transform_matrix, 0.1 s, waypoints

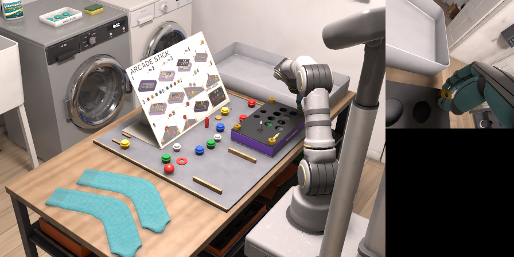R 306 -422 77, 0 -1 -100, -57 -82 1, 16, tips 11 24 104, 18 51 105, 4 54 105. Base. Camera -305 1063 1023, 50 -66 -55, -79 -61 1
matrix: 0.820 -0.573 -0.002 0.306 -0.573 -0.820 -0.007 -0.422 0.002 0.007 -1.000 0.077; gripper: 0.016; thumb: 0.011 0.024 0.104; index: 0.018 0.051 0.105; middle: 0.004 0.054 0.105
base: 0.000 0.000 0.000

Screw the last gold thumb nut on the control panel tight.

matrix: 0.611 -0.792 -0.002 0.304 -0.792 -0.611 -0.003 -0.420 0.002 0.004 -1.000 0.077; gripper: 0.002; thumb: 0.016 0.041 0.098; index: 0.017 0.039 0.100; middle: 0.003 0.047 0.103
base: 0.001 0.000 0.000
